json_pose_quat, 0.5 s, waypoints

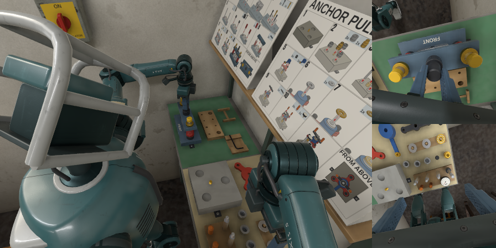R 383 -97 1122, 0 0 -100, 0 -100 0, 110. L 307 504 985, 0 0 -100, 39 92 0, 24. Base. Camera 202 -268 1605, 9 72 -69, 99 -16 -3
{"right": {"position": [0.383, -0.097, 1.122], "rotation": [0.000, -1.000, 0.001, 0.000], "gripper": 0.110}, "left": {"position": [0.307, 0.504, 0.985], "rotation": [0.000, 0.198, 0.980, 0.001], "gripper": 0.024}, "base": [0.000, 0.000, 0.000]}

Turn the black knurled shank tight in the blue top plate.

{"left": {"rotation": [0.001, 0.533, 0.846, 0.001], "gripper": 0.000}}
